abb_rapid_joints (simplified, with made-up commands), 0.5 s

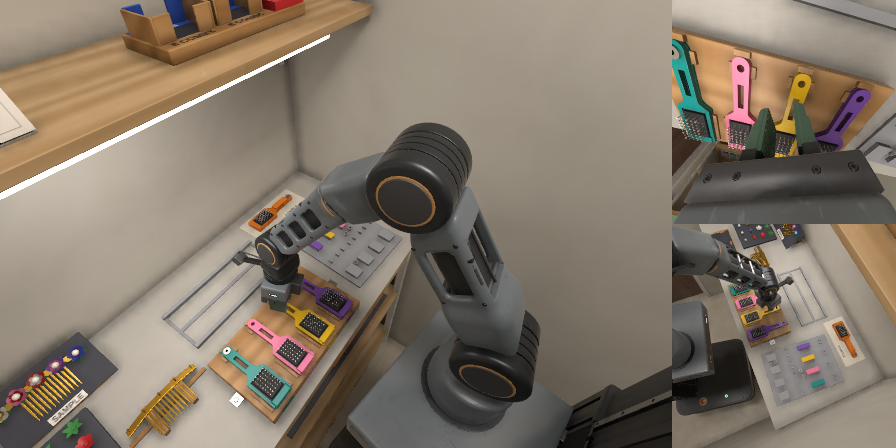R joints -15 27 117 11 33 -27, 451 126 83, 3 12 -99, 55 -83 -8, 25. Torso joints 493. Base. Camera 89 321 759, 47 -49 -73, -71 -70 1
MoveAbsJ [-15.1,26.7,117.2,11.0,33.4,-26.9], v10, fine, tool0;
g_MoveTo 25.0;
Set_torso [492.8];
Set_base [0.0,0.0,0.0];

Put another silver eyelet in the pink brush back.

MoveAbsJ [4.8,24.8,121.1,19.5,36.2,-72.5], v300, fine, tool0;
